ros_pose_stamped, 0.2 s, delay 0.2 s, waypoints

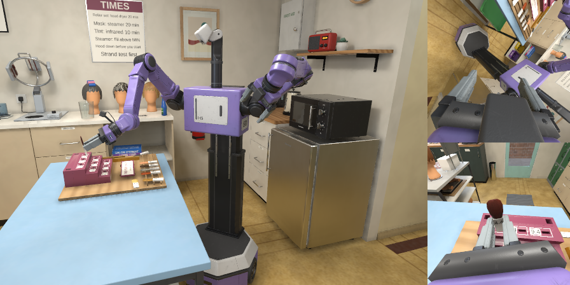R 621 -368 170, 67 -59 -45, -60 -79 14, 21. L 450 324 357, -39 -58 -72, -19 -71 67, 94. Base. Camera 1437 611 516, -88 -40 -27, -41 91 1
right_pose: {position: {x: 0.6213, y: -0.3684, z: 0.1696}, orientation: {x: 0.818, y: -0.239, z: 0.473, w: 0.224}}
right_gripper: {position: 0.0207}
left_pose: {position: {x: 0.4496, y: 0.3243, z: 0.3569}, orientation: {x: 0.913, y: -0.162, z: -0.151, w: 0.342}}
left_gripper: {position: 0.0940}
base: {forward: 0.0000, left: 0.0000, turn_left: 0.000}

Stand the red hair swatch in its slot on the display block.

right_pose: {position: {x: 0.6370, y: -0.3824, z: 0.1423}, orientation: {x: 0.745, y: -0.322, z: 0.532, w: 0.241}}
right_gripper: {position: 0.0004}
left_pose: {position: {x: 0.4498, y: 0.3245, z: 0.3569}, orientation: {x: 0.914, y: -0.162, z: -0.153, w: 0.338}}
